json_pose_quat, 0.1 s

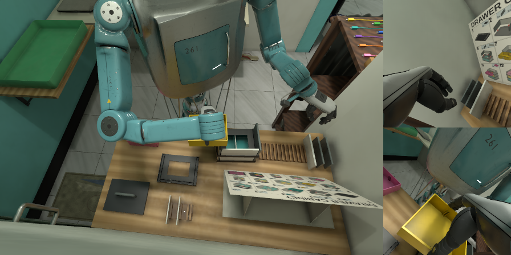R 315 -78 225, 1 1 -100, -90 45 0, 96, tips 14 -17 121, 22 108 123, 4 106 126. L 458 309 214, 16 19 -97, -77 -58 -25, 16, tips 15 -31 124, 21 -62 125, 4 -62 125. Base. Camera 635 -239 878, -46 14 -88, 40 91 -6
{"right": {"position": [0.315, -0.078, 0.225], "rotation": [0.008, -0.527, 0.850, 0.003], "gripper": 0.096, "thumb": [0.014, -0.017, 0.121], "index": [0.022, 0.108, 0.123], "middle": [0.004, 0.106, 0.126]}, "left": {"position": [0.458, 0.309, 0.214], "rotation": [0.122, -0.889, 0.440, -0.032], "gripper": 0.016, "thumb": [0.015, -0.031, 0.124], "index": [0.021, -0.062, 0.125], "middle": [0.004, -0.062, 0.125]}, "base": [0.000, 0.000, 0.000]}

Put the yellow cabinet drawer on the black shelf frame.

{"right": {"position": [0.323, -0.024, 0.239], "rotation": [0.008, -0.526, 0.851, 0.004], "gripper": 0.094, "thumb": [0.014, 0.000, 0.125], "index": [0.021, 0.093, 0.128], "middle": [0.004, 0.098, 0.127]}, "left": {"rotation": [0.122, -0.889, 0.440, -0.033], "middle": [0.004, -0.063, 0.125]}}
